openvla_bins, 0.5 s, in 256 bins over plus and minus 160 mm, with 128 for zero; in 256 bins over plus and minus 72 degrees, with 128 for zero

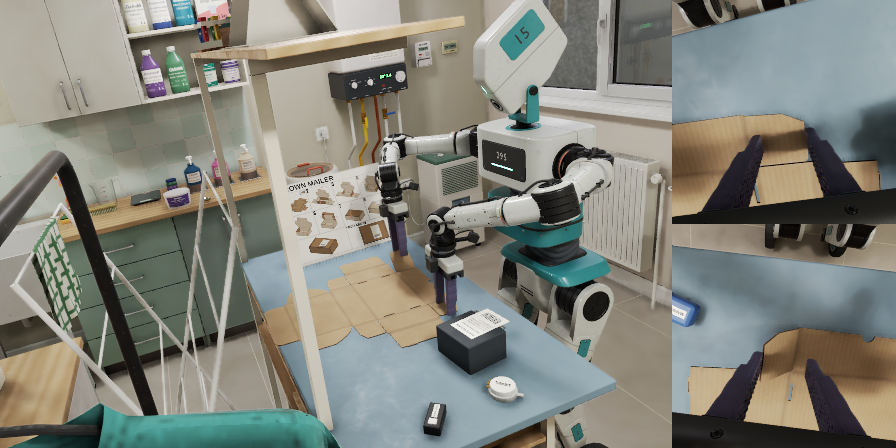R 209 84 1679, 17 95 26, 26 21 -94, 54. L 304 224 1425, 13 90 42, 29 37 -88, 53. Base. Camera 773, -15 -92 -36

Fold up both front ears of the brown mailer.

144 147 77 102 135 121 61 128 128 128 128 128 128 103 128 128 128
